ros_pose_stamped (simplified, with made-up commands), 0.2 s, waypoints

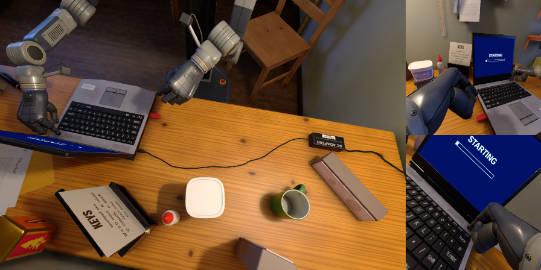R 665 -377 42, 31 6 -95, 93 19 31, 0, tips 21 44 81, 17 48 124, 6 44 74, -10 40 66, -22 38 60. L 543 -32 160, 14 -72 -68, -96 6 -26, 0, tips 21 -44 80, 17 -48 125, 6 -43 74, -10 -40 66, -22 -39 60. Base. Camera 854 127 631, -39 -2 -92, -14 99 3
right_pose: {position: {x: 0.6647, y: -0.3771, z: 0.0423}, orientation: {x: 0.625, y: 0.765, z: 0.121, w: 0.101}}
right_gripper: {position: 0.0000}
right_thumb: {thumb_x: 0.0209, thumb_y: 0.0443, thumb_z: 0.0806}
right_index: {index_x: 0.0173, index_y: 0.0477, index_z: 0.1245}
right_middle: {middle_x: 0.0059, middle_y: 0.0438, middle_z: 0.0742}
right_ring: {ring_x: -0.0101, ring_y: 0.0402, ring_z: 0.0660}
right_little: {little_x: -0.0225, little_y: 0.0385, little_z: 0.0596}
left_pose: {position: {x: 0.5428, y: -0.0324, z: 0.1603}, orientation: {x: 0.593, y: -0.700, z: 0.348, w: 0.193}}
left_gripper: {position: 0.0000}
left_thumb: {thumb_x: 0.0206, thumb_y: -0.0436, thumb_z: 0.0804}
left_index: {index_x: 0.0172, index_y: -0.0480, index_z: 0.1246}
left_middle: {middle_x: 0.0058, middle_y: -0.0435, middle_z: 0.0744}
left_ring: {ring_x: -0.0100, ring_y: -0.0403, ring_z: 0.0664}
left_little: {little_x: -0.0225, little_y: -0.0389, little_z: 0.0597}
base: {forward: 0.0000, left: 0.0000, turn_left: 0.000}

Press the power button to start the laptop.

right_pose: {position: {x: 0.6567, y: -0.3614, z: 0.0531}, orientation: {x: 0.619, y: 0.770, z: 0.122, w: 0.097}}
right_thumb: {thumb_x: 0.0213, thumb_y: 0.0452, thumb_z: 0.0808}
right_index: {index_x: 0.0172, index_y: 0.0480, index_z: 0.1249}
right_middle: {middle_x: 0.0059, middle_y: 0.0438, middle_z: 0.0741}
right_ring: {ring_x: -0.0101, ring_y: 0.0403, ring_z: 0.0662}
right_little: {little_x: -0.0223, little_y: 0.0385, little_z: 0.0603}
left_pose: {position: {x: 0.5438, y: -0.0328, z: 0.1600}, orientation: {x: 0.593, y: -0.700, z: 0.348, w: 0.194}}
left_thumb: {thumb_x: 0.0214, thumb_y: -0.0439, thumb_z: 0.0804}
left_index: {index_x: 0.0172, index_y: -0.0479, index_z: 0.1244}
left_middle: {middle_x: 0.0058, middle_y: -0.0435, middle_z: 0.0743}
left_ring: {ring_x: -0.0100, ring_y: -0.0402, ring_z: 0.0667}
left_little: {little_x: -0.0222, little_y: -0.0388, little_z: 0.0602}
base: {forward: 0.0000, left: -0.0001, turn_left: 0.000}
